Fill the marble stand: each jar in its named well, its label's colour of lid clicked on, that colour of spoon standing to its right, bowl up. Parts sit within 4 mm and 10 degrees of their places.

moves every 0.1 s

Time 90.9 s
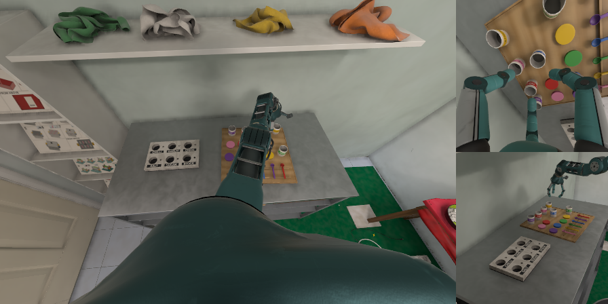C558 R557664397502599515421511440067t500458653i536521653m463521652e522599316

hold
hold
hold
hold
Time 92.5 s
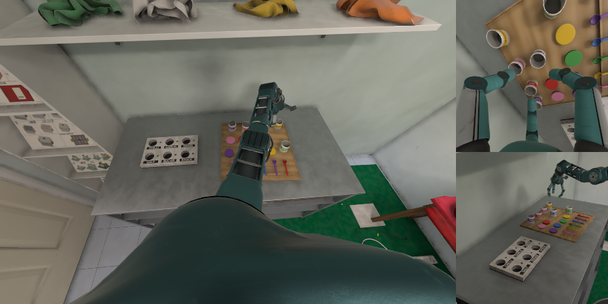C558 R557651397502599516421511440067t500458653i536521653m463521652e522600315

Re501514502
Re501514502
Re501513503
Re501512503
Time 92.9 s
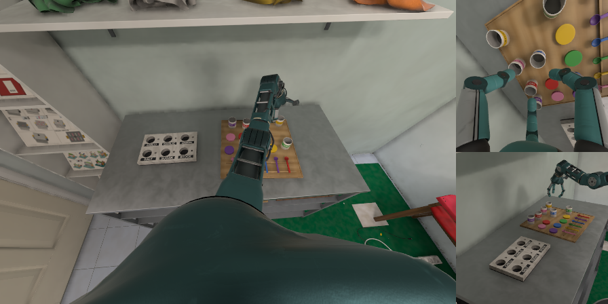C558 R557643397502599515421511440067t500458653i536521653m463521652e522598315

Re501512503
Re501511503
Re501510503
Re501509503
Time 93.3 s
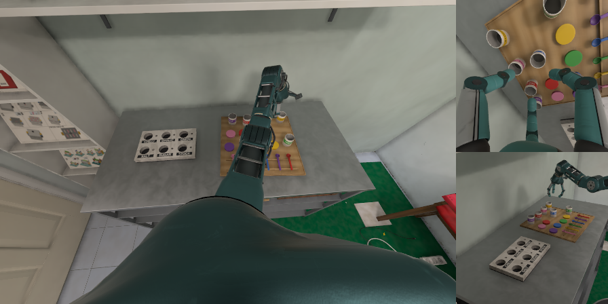C558 R557635397502599515421511440067t500458653i536521653m463521652e522596316

Re501509504
Re501509504
Re501509504
Re501508504
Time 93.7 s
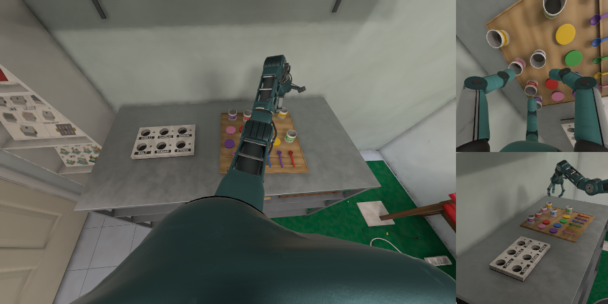C558 R557626397502599515421511440067t500458653i536521653m463521652e523592318

Re501508504
Re501507504
Re501506504
Re501506503
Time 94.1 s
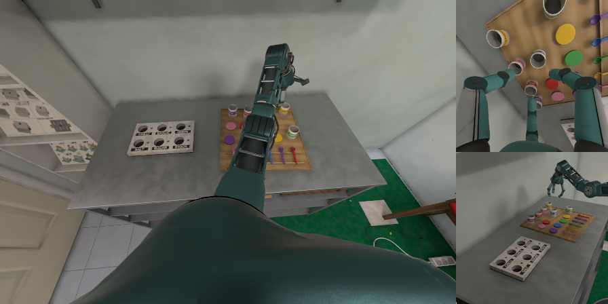C558 R557618397502599516421511440067t500458653i536521653m463521652e523588319

Re501505503
Re501505503
Re501505503
Re501504503
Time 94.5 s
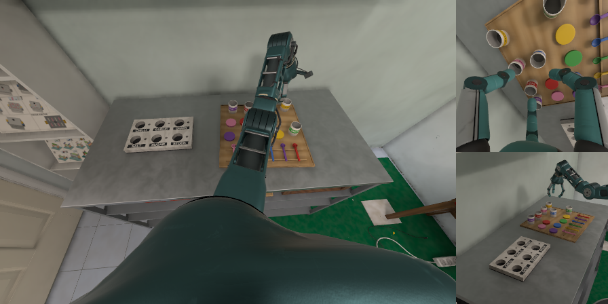C558 R557611397502599515421511440067t500458653i536521653m463521652e524583320

Re501503503
Re501503503
Re501504503
R500501500e501503503
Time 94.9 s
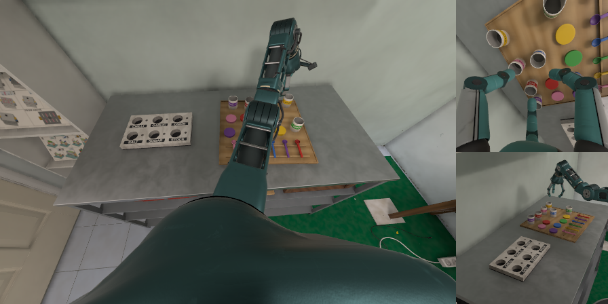C558 R557603397502599515421511440067t500458653i536521653m463521652e524577321

Re501502503
Re501502502
Re500502502
R500501500e500501502
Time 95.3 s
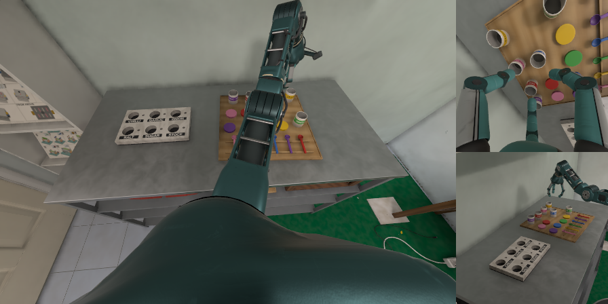C558 R557594397502599515421511440067t500458653i536521653m463521652e524570322

Re500500501
Re500499501
Re499499500
Re500498500
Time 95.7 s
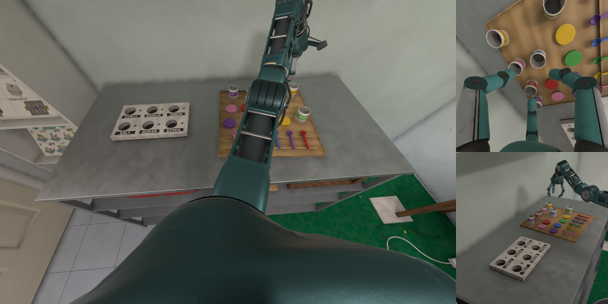C558 R557587397502599515421511440067t500458653i536521653m463521652e524564322

Re499497500
Re500498499
R500501500e500497499
Re500497499
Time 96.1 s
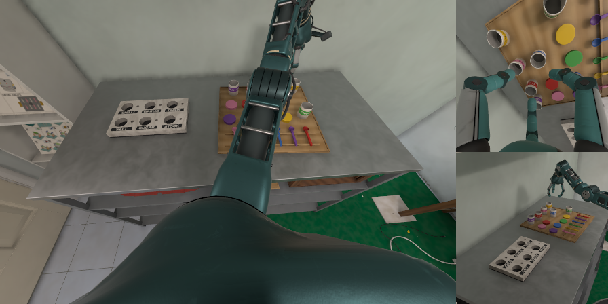C558 R557581397502599515421511440067t500458653i536521653m463521652e524557322

Re500497499
hold
Re499497499
hold
